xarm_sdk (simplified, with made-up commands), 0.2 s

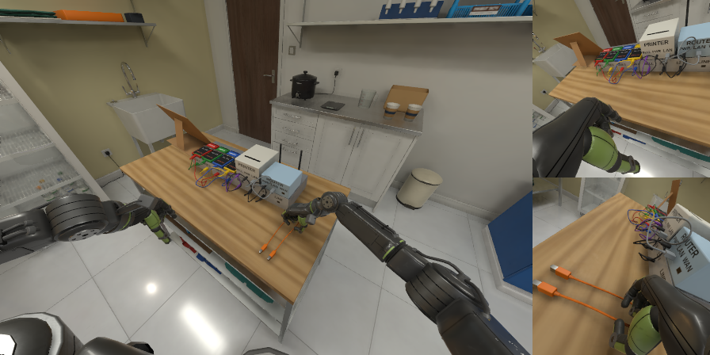R 539 41 26, -16 9 -98, 46 89 1, 10, tips 17 29 106, 17 65 108, 6 43 74, -10 40 66, -21 39 60. L 325 376 197, 10 -23 -97, -90 -43 0, 45, tips 15 -6 127, 15 -90 127, 6 -43 74, -10 -41 66, -21 -39 59. Base. Head 16 39. Camera 105 26 628, 75 21 -63, 27 -96 0
right.set_servo_cartesian([538.7, 41.2, 26.5, 179.3, -10.5, 152.9])
right.set_gripper_position(85)
right.move_thumb(17.2, 29.4, 106.4)
right.move_index(17.5, 64.6, 107.8)
right.move_middle(6.3, 43.2, 74.0)
right.move_ring(-9.9, 40.0, 66.0)
right.move_little(-21.4, 39.0, 59.6)
left.set_servo_cartesian([325.2, 375.7, 196.6, 179.7, -14.4, -64.5])
left.set_gripper_position(401)
left.move_thumb(14.9, -6.4, 126.9)
left.move_index(14.7, -90.0, 127.0)
left.move_middle(6.3, -43.2, 73.8)
left.move_ring(-9.8, -40.5, 65.6)
left.move_little(-21.5, -38.9, 59.3)
base.move(0.0, 0.0, 0.0)
head.move(15.6, 39.0)

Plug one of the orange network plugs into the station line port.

right.set_servo_cartesian([538.6, 41.1, 26.6, 179.3, -10.5, 152.9])
right.set_gripper_position(82)
right.move_thumb(17.2, 29.7, 106.6)
right.move_index(17.1, 64.7, 107.8)
right.move_middle(5.8, 43.6, 73.8)
right.move_ring(-9.7, 40.8, 65.7)
right.move_little(-20.8, 39.0, 59.3)
left.set_servo_cartesian([325.3, 375.6, 196.6, 179.7, -14.4, -64.5])
left.set_gripper_position(632)
left.move_thumb(14.9, 11.5, 123.2)
left.move_index(15.1, -105.1, 123.7)
left.move_middle(6.3, -43.2, 73.9)
left.move_ring(-9.8, -40.4, 65.2)
left.move_little(-20.8, -39.0, 58.6)
base.move(0.1, 0.0, 0.0)
